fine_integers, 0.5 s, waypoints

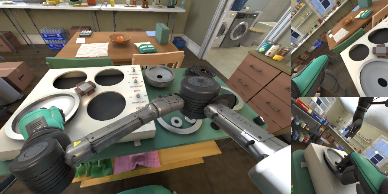R 383 233 882, 40 25 -88, 68 57 47, 1, tips 16 39 123, 22 56 126, 3 53 126, -12 57 122, -27 50 108. L 517 380 1024, 0 0 -100, -100 0 0, 96, tips 15 12 123, 21 -106 124, 4 -106 125, -13 -107 122, -28 -104 102. Base. Head -10 33. Camera 192 -15 1195, 67 -14 -73, -17 -98 4
38261,23285,88248,12164,25468,6006,84,1586,3901,12320,2153,5638,12634,259,5331,12569,-1243,5720,12154,-2668,4965,10813,51693,37996,102365,22190,-22203,-43,9600,1504,1202,12307,2109,-10567,12423,399,-10621,12530,-1254,-10691,12154,-2814,-10438,10221,0,0,0,-1735,5757

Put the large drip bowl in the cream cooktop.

38227,23275,88233,12155,25450,6029,3111,1482,2015,12424,2152,6885,12468,351,6669,12571,-1250,6680,12120,-2759,6730,10908,51679,37981,102394,22193,-22204,-42,9600,1504,1202,12307,2109,-10566,12423,399,-10620,12530,-1254,-10691,12154,-2814,-10438,10222,5,5,1,-1731,5750
